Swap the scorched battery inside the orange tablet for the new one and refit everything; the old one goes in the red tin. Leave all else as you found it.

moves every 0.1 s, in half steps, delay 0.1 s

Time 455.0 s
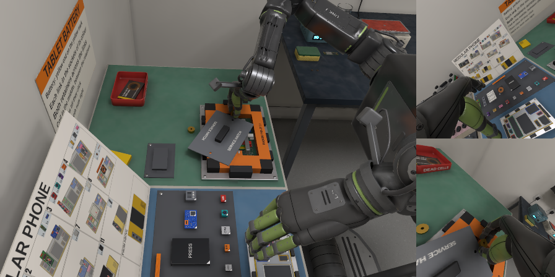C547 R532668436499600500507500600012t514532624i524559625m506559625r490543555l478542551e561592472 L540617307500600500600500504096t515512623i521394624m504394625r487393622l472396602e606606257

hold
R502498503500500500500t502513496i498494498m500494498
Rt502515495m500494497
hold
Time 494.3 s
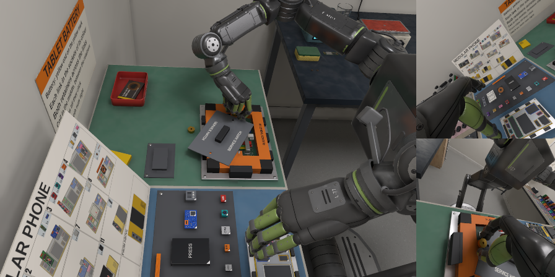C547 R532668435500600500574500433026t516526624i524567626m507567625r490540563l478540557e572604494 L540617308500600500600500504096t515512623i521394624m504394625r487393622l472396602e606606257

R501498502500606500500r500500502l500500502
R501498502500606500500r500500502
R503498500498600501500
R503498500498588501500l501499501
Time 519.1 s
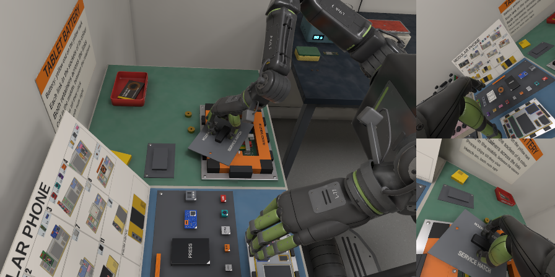C547 R522668413500600500411500545031t515524624i524570626m506570625r490540566l479539560e562586468 L540617308500600500600500504096t515512623i521394624m504394625r487393622l472396602e606606257

Rt500505500i500494500m500495500
Rt500505500i500494500m500494500
Rt500504500i500494500m500495500
Rt500504500i500496500m500494500
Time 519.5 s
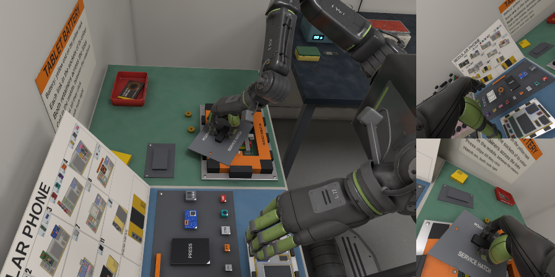C547 R522668413500600500411500546018t515530625i524563626m506563626r490540566l479539560e562586468 L540617308500600500600500504096t515512623i521394624m504394625r487393622l472396602e606606257

Rt500504499i499497499m500498499
Rt501512496i498494497m500495497r500500498l500501498
Rt502520493i498491496m499492495r500500497l500500497
Rt502521493i498490497m499491496
Rr500500497l501500497
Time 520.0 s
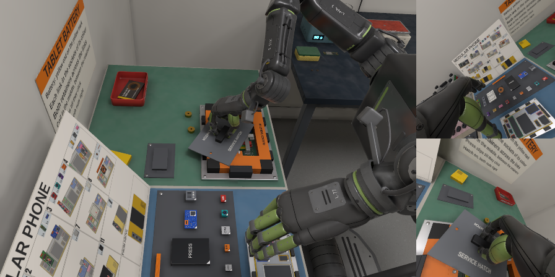C547 R522668413500600500411500546015t515531624i524561625m506561625r490540563l479539558e562586468 L540617308500600500600500504096t515512623i521394624m504394625r487393622l472396602e606606257

Rr500500497
Ri499489496l501501498
Rr500500497l500500498
hold
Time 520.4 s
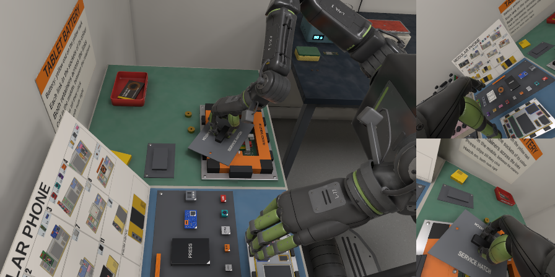C547 R522668413500600500411500546015t515531624i524561626m506561625r491540560l479540555e562586468 L540617308500600500600500504096t515512623i521394624m504394625r487393622l472396602e606606257

Rl501498500
hold
hold
R503498500
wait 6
R501494502
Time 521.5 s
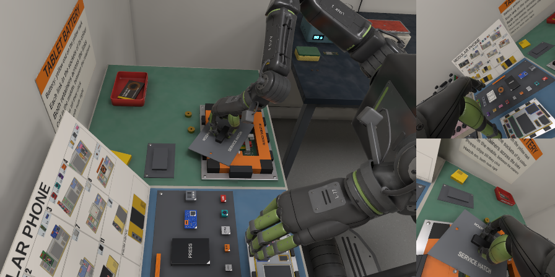C547 R522668412500600500411500546015t515531624i524561625m506561625r491540559l480538554e562586468 L540617308500600500600500504096t515512623i521394624m504394625r487393622l472396602e606606257

R501490502
R501484502e506488498
R502482503500498500500
R509482505500488500500
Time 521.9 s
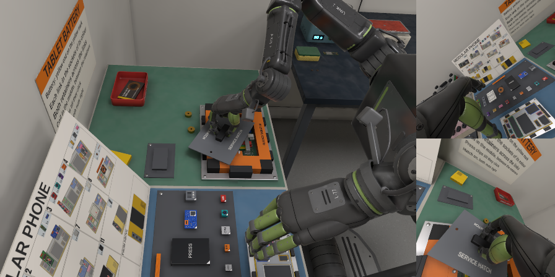C547 R522666412500600500411500546015t515531624i524561625m506561625r491540559l480538554e563584468 L540617308500600500600500504096t515512623i521394624m504394625r487393622l472396602e606606257

R516482508500480500500
R523488510500470500500
R530494512500462500500
R531498514500460500500
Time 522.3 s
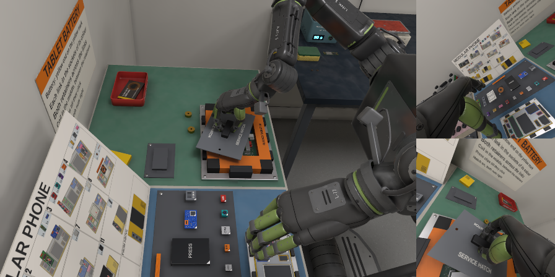C547 R527664414500600500403500525015t515531624i524561625m506561625r491540559l480538554e568583476 L540617308500600500600500504096t515512623i521394624m504394625r487393622l472396602e606606257

R530498512498460501500e530504548
R526502510498466501500
R522504508500474500500
R512502506500486500500
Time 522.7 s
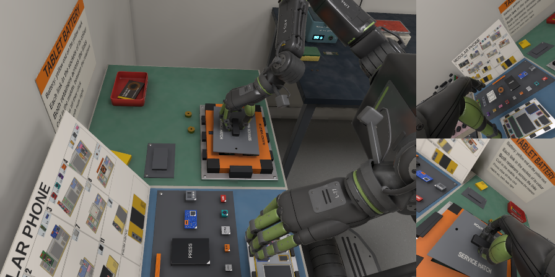C547 R532664416500600500400500499015t515531624i524561625m506561625r491540559l480538554e573585486 L540617308500600500600500504096t515512623i521394624m504394625r487393622l472396602e606606257

hold
hold
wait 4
R503500500
R503502500
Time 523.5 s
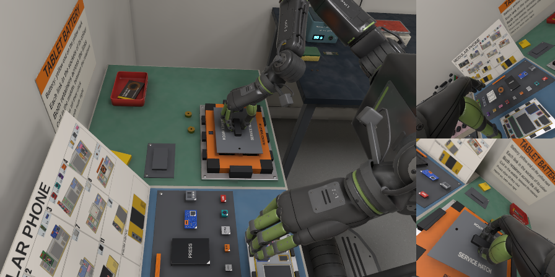C547 R533665416500600500400500498015t515531624i524561625m506561625r491540559l480538554e573585486 L540617308500600500600500504096t515512623i521394624m504394625r487393622l472396602e606606257

R503502500
R503502500500502500500
hold
hold
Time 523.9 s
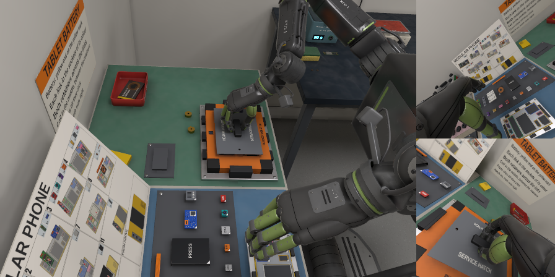C547 R533666416500600500400500499015t515531624i524561625m506561625r491540559l480538554e573586486 L540617308500600500600500504096t515512623i521394624m504394625r487393622l472396602e606606257

hold
hold
hold
hold
hold
hold
hold
R504498502
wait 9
R501500502
hold
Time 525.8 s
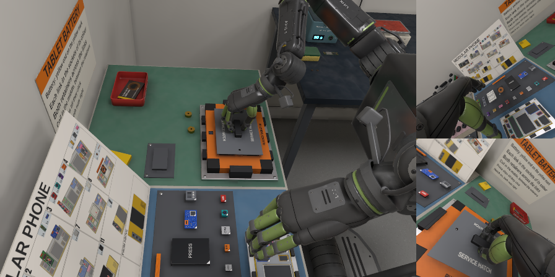C547 R533666416500600500400500499015t515531624i524561625m506561625r491540559l480538554e573586486 L540617308500600500600500504096t515512623i521394624m504394625r487393622l472396602e606606257

R501500502
R503500500
R503502500
hold
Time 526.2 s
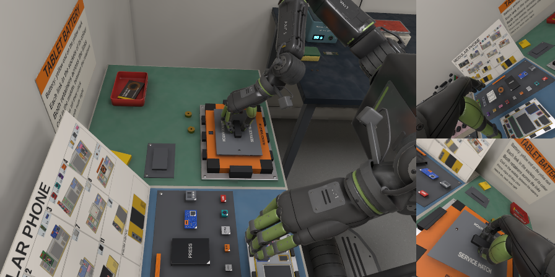C547 R533666416500600500400500499015t515531624i524561625m506561625r491540559l480538554e572586486 L540617308500600500600500504096t515512623i521394624m504394625r487393622l472396602e606606257

R502500503
R501500502
hold
hold
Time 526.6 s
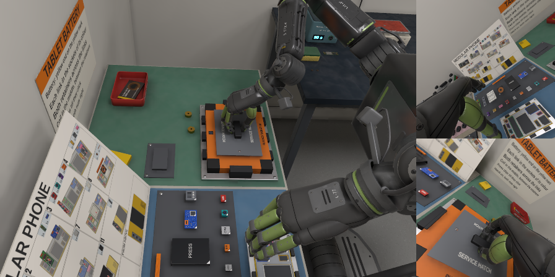C547 R533667416500600500400500499015t515531624i524561625m506561625r491540559l480538554e572587486 L540617308500600500600500504096t515512623i521394624m504394625r487393622l472396602e606606257

hold
R504500502
R504502502
R501504502
R501504502
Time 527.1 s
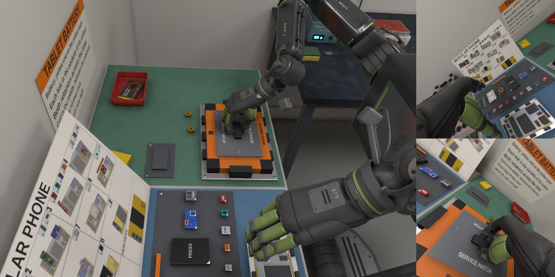C547 R533668416500600500400500499015t515531624i524561625m506561625r491540559l480538554e572587485 L540617308500600500600500504096t515512623i521394624m504394625r487393622l472396602e606606257

hold
R503500500e498510504
hold
hold
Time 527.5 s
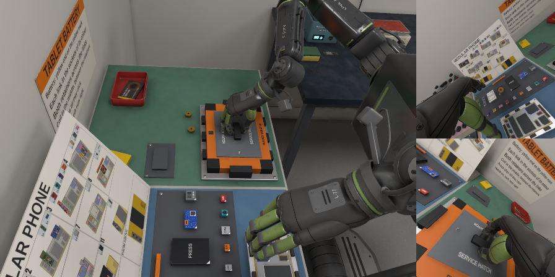C547 R533668416500600500400500499015t515531624i524561625m506561625r491540559l480538554e571589486 L540617308500600500600500504096t515512623i521394624m504394625r487393622l472396602e606606257

hold
R501498502
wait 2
Rt501510497i499495498m500496498l499500500
Rt499500500i500499500m500499500l500500501
Rt500498500i500502500m500502500l501500500
Rt500496500i500504500m500504500l501500500
Rt500493500i500510500m500509500r500500502l500500501
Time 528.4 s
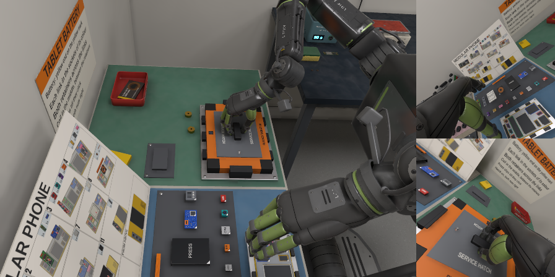C547 R533668416500600500400500499020t515528624i524563625m506563625r491540559l480538554e571589486 L540617308500600500600500504096t515512623i521394624m504394625r487393622l472396602e606606257

Rt500493500i500508500l500500503
Rt500496500m500505500r499501504
Rt500499500m500501500r499500504
Rt500501500r500500504l500500501
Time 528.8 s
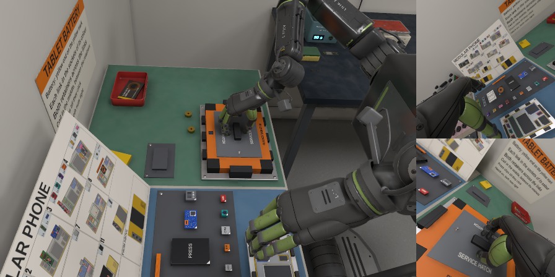C547 R533668416500600500400500499033t515522624i524571625m506571625r490541563l479538557e571589486 L540617308500600500600500504096t515512623i521394624m504394625r487393622l472396602e606606257

Ri499500500r500500502l500501501
Rr500500502
Rl500501501
hold
R502496503l500500501
R502494503
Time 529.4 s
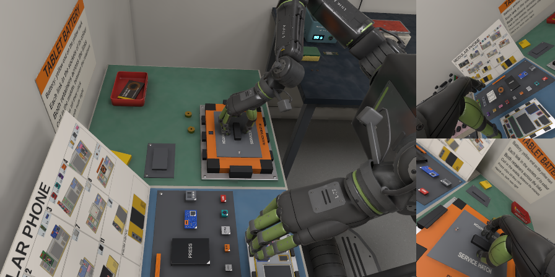C547 R533668416500600500400500499032t515523624i523571625m506570625r490540566l479539559e572589486 L540617308500600500600500504096t515512623i521394624m504394625r487393622l472396602e606606257

R503492500
R503488500
R501482502
R501484502
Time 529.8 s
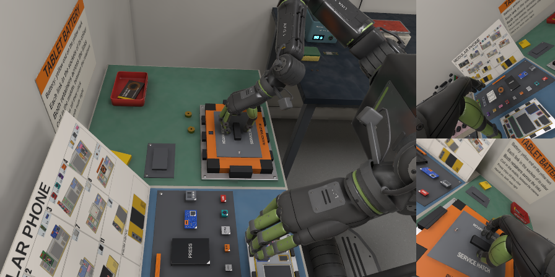C547 R533666416500600500400500499032t515523624i523571625m506570625r490540566l479539559e572587486 L540617308500600500600500504096t515512623i521394624m504394625r487393622l472396602e606606257

hold
R501496502
hold
hold
R496478505500494500500i500499500
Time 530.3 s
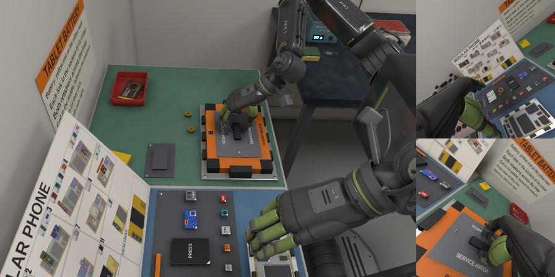C547 R533665416500600500400500499032t515523624i523571625m506570625r490540566l479539559e573587487 L540617308500600500600500504096t515512623i521394624m504394625r487393622l472396602e606606257

R490462510500486500500
R474472522500466500500e538496539
R460488533500444500500e542510548
R454496536500436500500e536524546
